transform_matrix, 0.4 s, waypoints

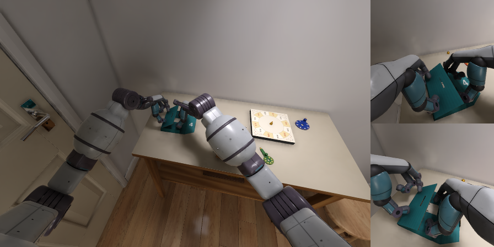R 737 162 27, -12 42 -90, 99 8 -9, 39, tips 22 18 143, 22 99 145, 8 55 93. L 741 231 47, 0 -46 -89, -100 -1 1, 38, tips 23 -18 143, 22 -98 145, 8 -54 93. Base. Head 11 49. Camera 191 15 639, 65 13 -75, 20 -98 0
right matrix: -0.030 0.993 -0.116 0.737 0.904 0.077 0.420 0.162 0.426 -0.092 -0.900 0.027; gripper: 0.039; thumb: 0.022 0.018 0.143; index: 0.022 0.099 0.145; middle: 0.008 0.055 0.093
left matrix: 0.017 -1.000 -0.001 0.741 -0.887 -0.015 -0.461 0.231 0.461 0.009 -0.887 0.047; gripper: 0.038; thumb: 0.023 -0.018 0.143; index: 0.022 -0.098 0.145; middle: 0.008 -0.054 0.093
base: 0.000 0.000 0.000
head: 0.200 0.849

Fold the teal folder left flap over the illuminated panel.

right matrix: -0.070 0.993 -0.092 0.745 0.916 0.101 0.387 0.146 0.394 -0.057 -0.917 0.036; gripper: 0.043; thumb: 0.022 0.017 0.143; index: 0.020 0.107 0.147
left matrix: 0.014 -1.000 -0.009 0.742 -0.896 -0.008 -0.445 0.225 0.445 0.014 -0.896 0.043; thumb: 0.022 -0.018 0.143; index: 0.022 -0.098 0.144; middle: 0.008 -0.054 0.094
